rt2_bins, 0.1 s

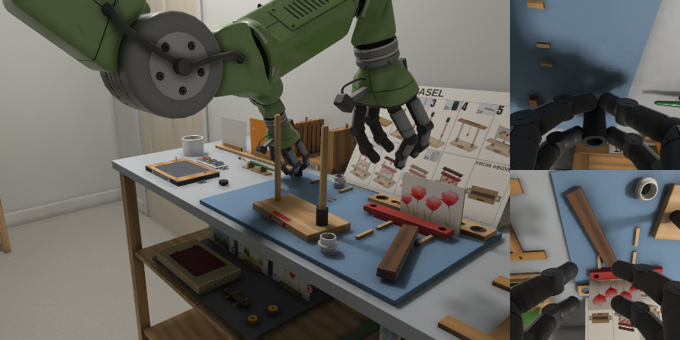R 508 -215 212, 34 -2 -94, 4 100 0, 30, tips 18 -23 146, 18 23 147, -18 23 146, -18 -23 146. L 716 238 42, 42 3 -91, -6 100 0, 1, tips 19 10 143, 18 -6 142, -18 -17 145, -18 17 146. Base. Camera -61 -593 381, 58 76 -29, 79 -62 -2

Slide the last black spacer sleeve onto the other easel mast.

0 128 128 128 128 128 128 194 128 128 128 128 128 128 128 128 128 128 128 128 125 126 140 128 128 127 253 128 128 128 128 128 128 128 129 128 128 128 128 128 128 128
